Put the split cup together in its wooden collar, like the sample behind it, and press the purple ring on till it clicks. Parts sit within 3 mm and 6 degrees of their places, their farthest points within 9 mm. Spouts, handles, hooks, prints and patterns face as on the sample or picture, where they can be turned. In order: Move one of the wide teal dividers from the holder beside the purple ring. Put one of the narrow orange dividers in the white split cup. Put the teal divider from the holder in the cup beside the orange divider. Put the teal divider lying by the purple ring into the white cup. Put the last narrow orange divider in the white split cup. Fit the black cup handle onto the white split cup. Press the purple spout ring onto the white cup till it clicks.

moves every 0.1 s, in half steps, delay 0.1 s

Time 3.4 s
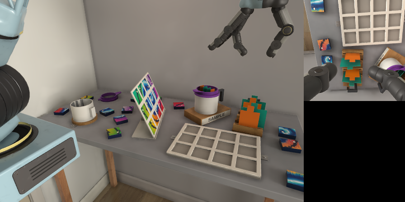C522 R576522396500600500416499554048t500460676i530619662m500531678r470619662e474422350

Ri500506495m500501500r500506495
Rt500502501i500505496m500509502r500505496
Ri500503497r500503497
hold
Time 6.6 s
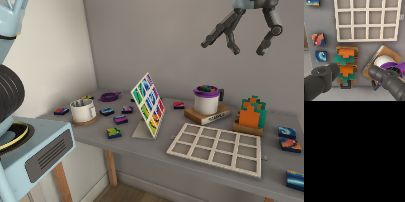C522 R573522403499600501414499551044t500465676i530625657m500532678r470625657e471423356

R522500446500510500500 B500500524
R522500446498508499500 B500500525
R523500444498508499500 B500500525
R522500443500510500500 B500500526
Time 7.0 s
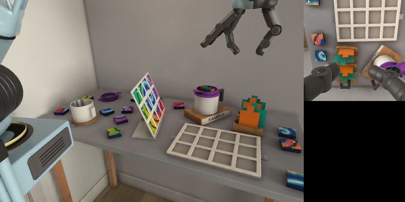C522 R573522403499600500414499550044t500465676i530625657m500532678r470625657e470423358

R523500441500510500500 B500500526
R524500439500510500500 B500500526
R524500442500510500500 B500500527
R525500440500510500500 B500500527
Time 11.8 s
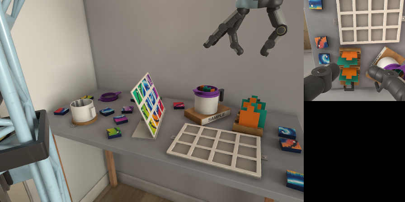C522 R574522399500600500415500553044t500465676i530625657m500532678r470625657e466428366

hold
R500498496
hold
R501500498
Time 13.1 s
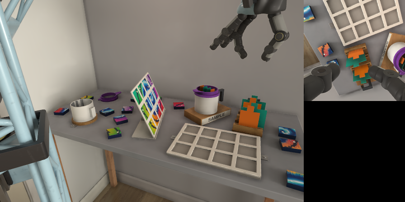C522 R578526403499600500443499582044t500465676i530625657m500532678r470625657e469431370

R526536538501590498500
R526534538501590498500
R525536539500588500500
R525534539500588500500
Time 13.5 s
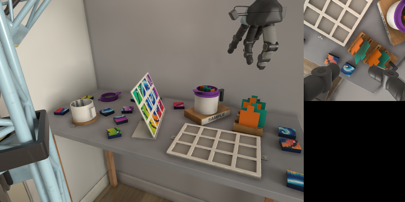C522 R583533409499600501495499600044t500465676i530625657m500532678r470625657e474438379

R524534536501588498500
R524536536499590497500
R526536538501590498500
R525536539500590500500
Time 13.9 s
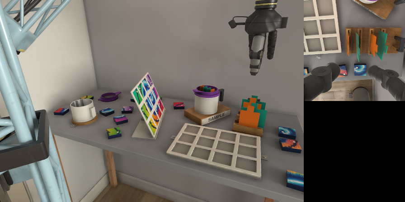C522 R589541418500600500561500579044t500465676i530625657m500532678r470625657e479446389

R526534538500588500500
R525534539501588498500
R526534538501588498500
R526536538501590498500
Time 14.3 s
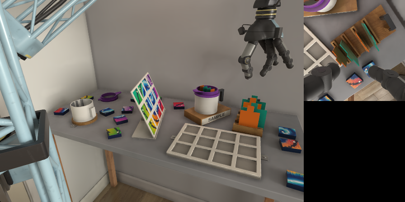C522 R595548426500600500596500528044t500465676i530625657m500532678r470625657e483456397

R524536536501588498500
R524538536501586498500
R524546534501578498500
R520558532500570500500
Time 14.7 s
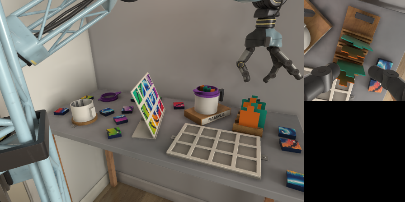C522 R600555433500600500594500467044t500465676i530625657m500532678r470625657e488468404

R513558520500546500500
R506544506500522500500
R500524500
R498514499
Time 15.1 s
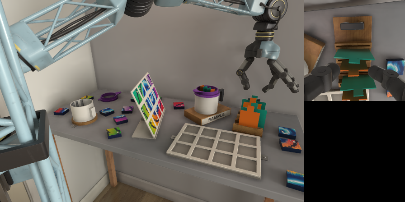C522 R602566436500600500581500442044t500465676i530625657m500532678r470625657e491478408

hold
R500500500
hold
hold
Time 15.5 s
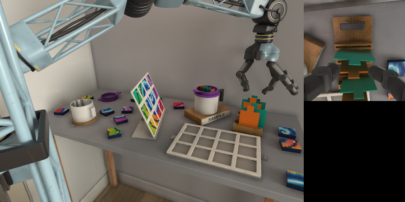C522 R602567437500600500582500442044t500465676i530625657m500532678r470625657e492478408

hold
R499512497t500503500m500497500
R499526497t500505500m500495500
R501536498m500495500
R500532500t500505500m500495500
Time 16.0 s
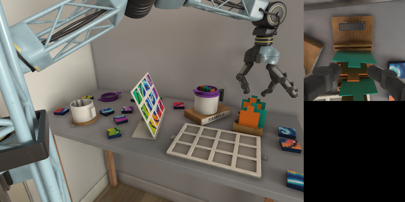C522 R602570436500600500582500442038t500468676i530625657m500529678r470625657e492479409

R499524497501502498500t500505500m500495500
R498516499t500505500m500495500
Rt500505500m500495500
Rt500505500m500495500
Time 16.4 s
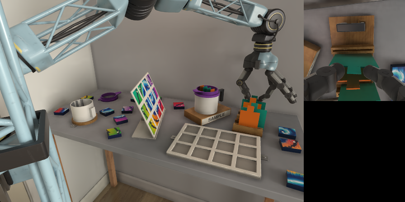C522 R602575436500600500581500442027t500473676i530625657m500524678r470625657e492480409

R500500500t500505500m500495500
Rt500505500m500495500
Rt500501500m500499500
Rt500504498i500498502m500492497r500498502
Rt500508497i500493506m500485494r500493506
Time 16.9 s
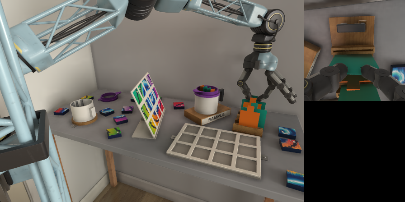C522 R602575436500600500581500442019t500477676i530625657m500520679r470625657e492480409

R500498500t500512495m500481492
R500482500i500492506r500492506
R500462500t500512496i500492506m500482493r500492506
R498428499i500492506r500492506
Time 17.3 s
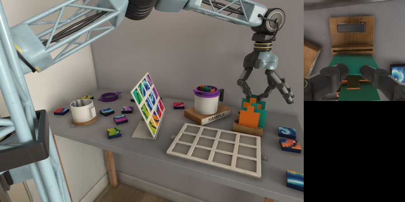C522 R602573436500600500581500442016t500478675i530617663m500518678r470617663e492480409

R498402499i500492505r500492505
R498382499i500492505r500492505
R496378500i500492505r500492505
R486374500i500492505r500492505
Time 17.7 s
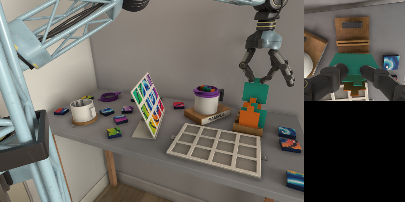C522 R602553436501600500581500442016t500478675i530607670m500518678r470607670e490474407

R468376501i500492505r500492505
R440386505499498502500
R413406507499496502500
R390436509e393400516
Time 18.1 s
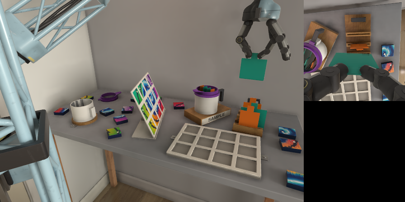C522 R594530437500600500582500442016t500478675i530599675m500518678r470599675e484463404

R380462507
R370486511499498502500
R369496510499496502500
R366500511499496502500
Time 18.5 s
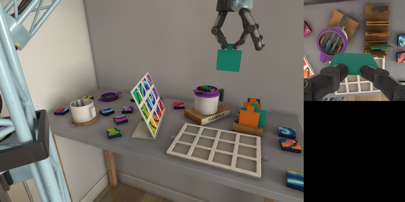C522 R570523439501600501583500444016t500478675i530598676m500518678r470598676e462443406

R366500511499496502500
R372500509e407434461
R379500509499496502500e425438443
R380500510e437442428
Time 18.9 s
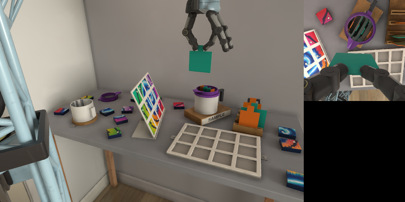C522 R543523441501600500584500446016t500478675i530598676m500518678r470598676e440428401

R378500511e444448420
R372498512499498502500e446452417
R370498511500496500500e445458421
R368500512e449464423
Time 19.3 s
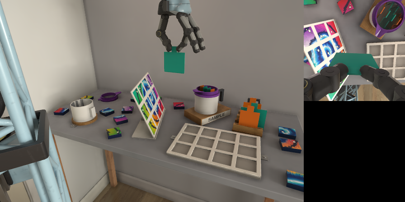C522 R518523443501600500585499447016t500478675i530598676m500518678r470598676e427416385

R365500512499496502500e449472430
R369498510501496503500e453476435
R370500511501496503500e456480442
R373500510e461484445
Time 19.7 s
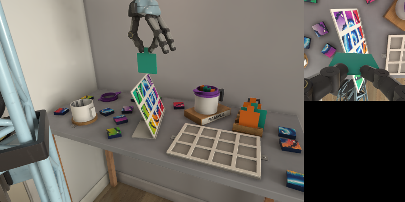C522 R491523446501600500587499450016t500478675i530598676m500518678r470598676e416410371

R373500510499498502500
R373498510499496502500
R372498512
R375500511501496503500
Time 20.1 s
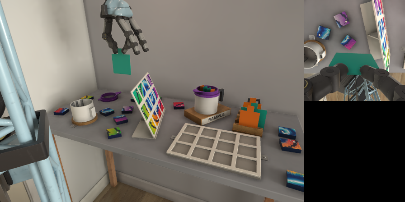C522 R469523448501600500587499451016t500478675i530598676m500518678r470598676e408407360

R378502511
R379504509501496503500
R380516510
R385530511
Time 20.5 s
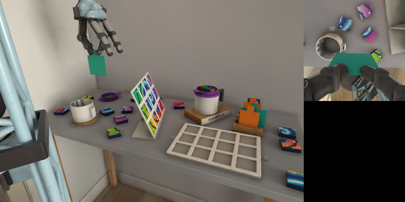C522 R440523450501600500589499454016t500478675i530598676m500518678r470598676e401406352

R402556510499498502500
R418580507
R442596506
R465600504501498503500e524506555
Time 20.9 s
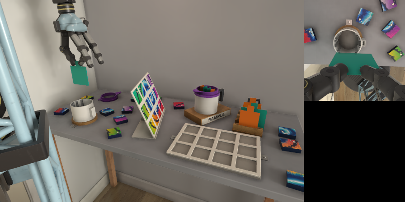C522 R421536452501600500589499454016t500478675i530598676m500518678r470598676e400406354

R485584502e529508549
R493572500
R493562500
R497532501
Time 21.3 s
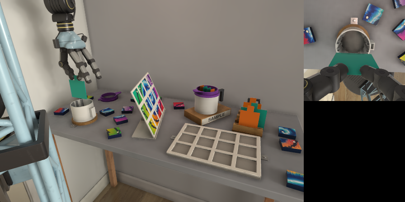C522 R418551452500600500589500455016t500478675i530598676m500518678r470598676e404407363

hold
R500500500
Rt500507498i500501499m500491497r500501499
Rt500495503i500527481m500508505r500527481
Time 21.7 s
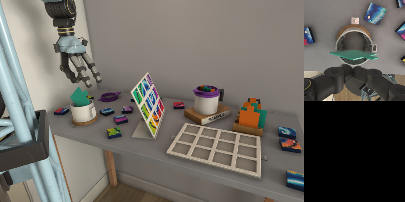C522 R418553452500600500589500455000t500486673i530598676m500506673r470598676e405408365

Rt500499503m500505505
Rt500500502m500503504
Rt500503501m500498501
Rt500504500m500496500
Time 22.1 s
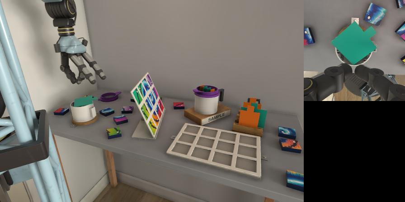C522 R418553452500600500589500455002t500485676i530623658m500510678r470623658e405408365

Rt500505500
Rt500499500m500503500
R505500503496506502500t500495500m500507500
R513500506491514506500t500491500m500510500
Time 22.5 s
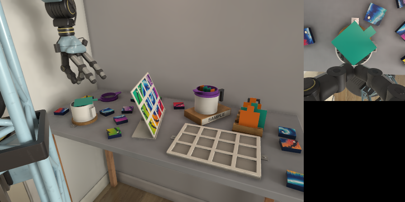C522 R418553452500600500589500455000t500487676i530625657m500509678r470625657e405408365

R523500512485526509500t500489500m500512500
R531502515480534513500t500488500m500512500
R535502519478540517500t500489500m500511500
R538502519477542521500
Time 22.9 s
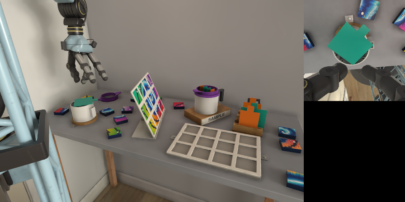C522 R422553454491599490579500439024t500475676i530625657m500523678r470625657e410410372

R537500516479542522500
R537502516481542523500
R537508516484542525500
R537518516486542527500
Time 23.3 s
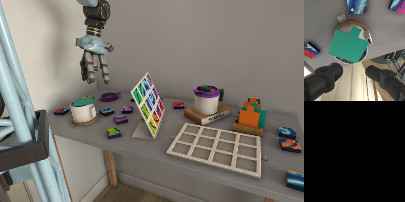C522 R429553458472594481557501418035t500470676i530625657m500528678r470625657e420414384

R539534513488540528500e571536544
R535550512489536526500e577542546
R525570509493526519500e568542545
R511578505496514510500e549538542
